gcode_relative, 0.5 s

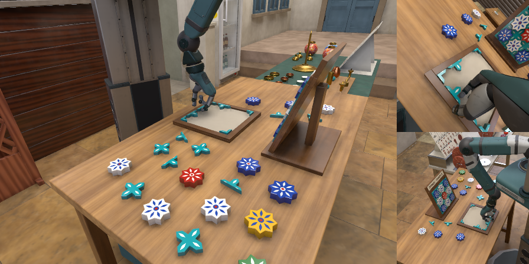R 213 139 31, -34 -21 -92, 76 51 -40, 12, tips 15 28 125, 15 65 126, 7 44 75. Base. Camera 954 -259 392, -77 41 -49, 48 87 -4

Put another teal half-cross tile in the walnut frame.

G91 G1 X7.7 Y-2.7 Z27.0 A0.2 B-0.4 C-1.4 S15.8
M100 (index) 0.1 -0.5 0.6
